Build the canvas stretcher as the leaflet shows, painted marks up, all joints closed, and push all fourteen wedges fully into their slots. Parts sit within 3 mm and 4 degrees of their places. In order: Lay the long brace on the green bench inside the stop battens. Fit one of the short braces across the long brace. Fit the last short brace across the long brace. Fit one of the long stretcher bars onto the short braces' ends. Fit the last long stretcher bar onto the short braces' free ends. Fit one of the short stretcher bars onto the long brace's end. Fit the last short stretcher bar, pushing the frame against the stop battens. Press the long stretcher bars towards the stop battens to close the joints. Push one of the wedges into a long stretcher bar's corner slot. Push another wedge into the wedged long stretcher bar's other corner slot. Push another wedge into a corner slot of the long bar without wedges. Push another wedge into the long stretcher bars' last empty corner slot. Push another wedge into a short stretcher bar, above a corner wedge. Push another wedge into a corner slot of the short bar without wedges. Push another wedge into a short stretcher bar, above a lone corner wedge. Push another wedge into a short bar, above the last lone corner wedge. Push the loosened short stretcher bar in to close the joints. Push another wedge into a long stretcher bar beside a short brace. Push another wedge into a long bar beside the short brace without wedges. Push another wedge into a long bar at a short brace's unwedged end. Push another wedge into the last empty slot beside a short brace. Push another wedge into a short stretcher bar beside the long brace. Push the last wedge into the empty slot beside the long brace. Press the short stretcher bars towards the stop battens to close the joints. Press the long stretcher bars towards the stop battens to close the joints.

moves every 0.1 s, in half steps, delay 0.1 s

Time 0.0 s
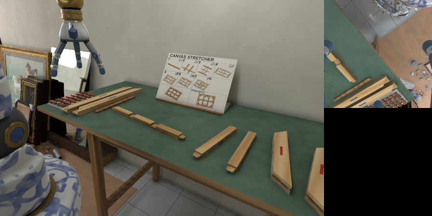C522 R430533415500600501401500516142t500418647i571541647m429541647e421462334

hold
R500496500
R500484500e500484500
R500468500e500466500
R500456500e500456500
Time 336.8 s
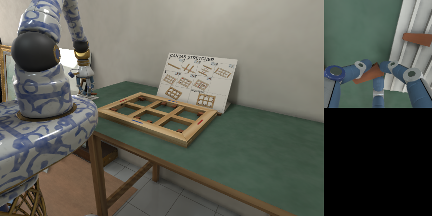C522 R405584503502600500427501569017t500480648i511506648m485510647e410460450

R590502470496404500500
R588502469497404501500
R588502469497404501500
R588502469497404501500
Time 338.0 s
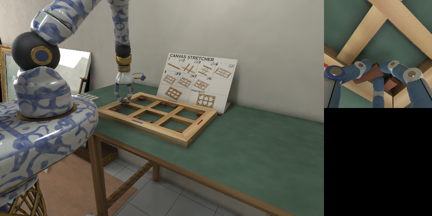C522 R459587483501600503469503405017t500480648i511506648m485510647e459461432

R510534499500486500500
R502514501
hold
hold
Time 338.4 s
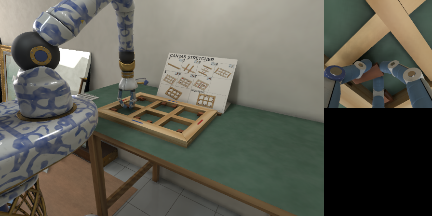C522 R460592482501600503475503403017t500480648i511506648m485510647e461463433

R492506509498498499500
R486510512498494499500
R485510514
R490506513
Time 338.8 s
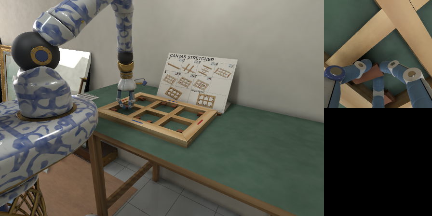C522 R458593484501600502478502402017t500480648i511506648m485510647e460465435

R494502510
R492502509
R489502510
R488502512
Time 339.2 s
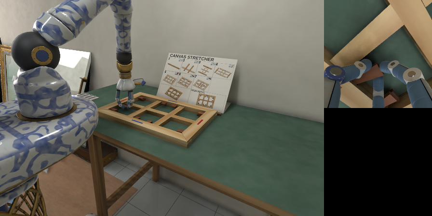C522 R456593486501600502478502402017t500480648i511506648m485510647e459465437

R490502513498500499500
R491500511
hold
hold
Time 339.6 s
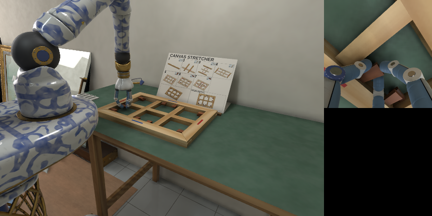C522 R455593487502600501478502402017t500480648i511506648m485510647e458466438

hold
Rt500499500i501501500m499501500
hold
Rt500498500i501501500m499501500
Ri501501500m499500500
Rm499500500
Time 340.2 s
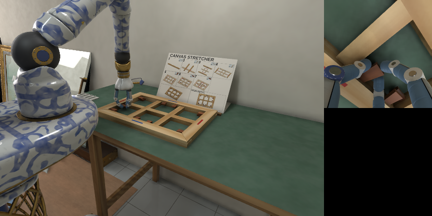C522 R455593487502600501478502402020t500479648i512506648m484511647e458466438

Ri501501500m498500500
Ri501501500
hold
Ri501500500m499501500
Ri501500500
hold
Ri501501500
Ri506503500
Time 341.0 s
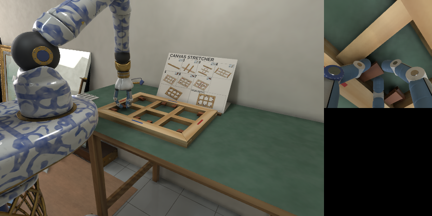C522 R455593487502600501478502402024t500478648i514508648m481512647e458466438

R501488503
R502478501
R509482480499506502500t500500499i502501499
R515494463498512503500i501501499m499500499
